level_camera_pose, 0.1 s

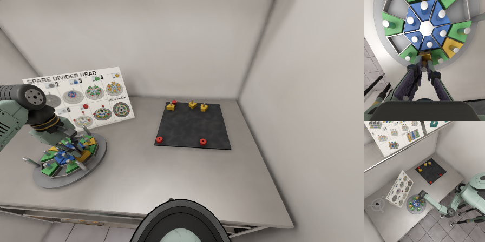R -423 418 273, 0 100 0, 26 0 97, 10. Base. Camera 508, 0 68 73, 100 0 0
R394605318500600500526500597010 B500500500

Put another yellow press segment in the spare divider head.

R394606318500600500525500597006
